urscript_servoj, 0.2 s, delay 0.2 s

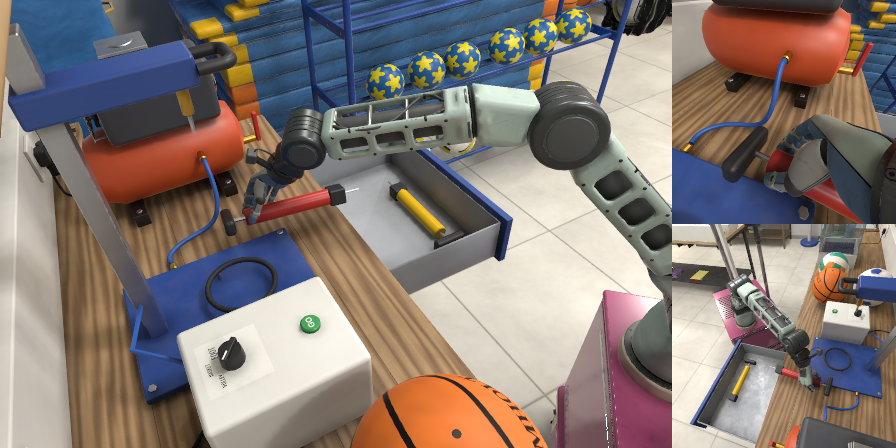R joints 1 38 13 63 -19 44 79, 1117 39 960, 27 52 -81, 66 -71 -24, 28, tips 14 18 105, 17 58 105, 4 58 105, -11 56 102, -24 57 92. Camera 671 673 1576, 29 -69 -66, -94 -32 -8
servoj([0.0108, 0.6606, 0.2304, 1.0978, -0.3362, 0.7599, 1.3810])
rq_move(168)
set_thumb([0.014, 0.018, 0.105])
set_index([0.017, 0.058, 0.105])
set_middle([0.004, 0.058, 0.105])
set_ring([-0.011, 0.056, 0.102])
set_little([-0.024, 0.057, 0.092])

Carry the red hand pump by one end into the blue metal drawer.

servoj([0.0167, 0.6455, 0.2367, 1.0591, -0.3220, 0.8143, 1.3579])
rq_move(214)
set_thumb([0.014, 0.048, 0.094])
set_index([0.017, 0.042, 0.100])
set_middle([0.004, 0.050, 0.102])
set_ring([-0.011, 0.052, 0.101])
set_little([-0.023, 0.055, 0.092])
